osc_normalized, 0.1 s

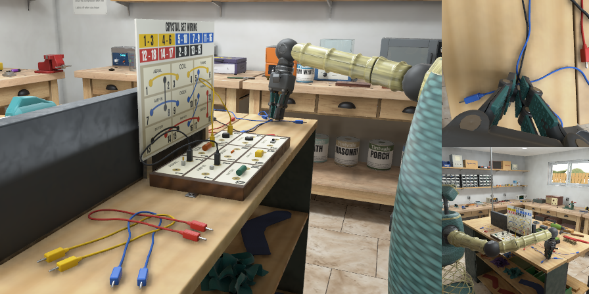R 804 -669 911, 2 21 -98, 99 -11 0, 11. Base. Camera 52 684 1219, 57 -77 -27, -80 -60 2

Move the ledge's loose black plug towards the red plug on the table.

[0.036, 0.011, 0.044, 0.002, 0.000, 0.064, 1.00, 0.000, 0.000, 0.000]
